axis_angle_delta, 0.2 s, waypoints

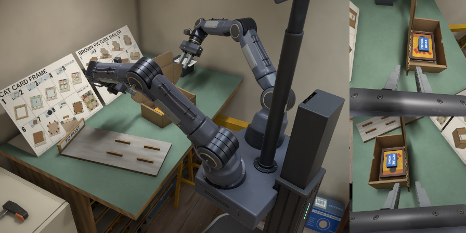R 604 -221 1050, -2 71 -71, 100 0 -2, 30. L 603 126 1050, -1 -71 -71, -100 0 2, 30. Base. Camera -393 897 1803, 56 -59 -58, -73 -68 0

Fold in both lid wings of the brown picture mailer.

right position: 0.0 0.7 -0.6; gripper: 0.0
left position: 0.0 -0.6 -0.7; rotation: -0.23 -0.04 0.97 0.1; gripper: 0.0
base: 0.0 0.0 0.0
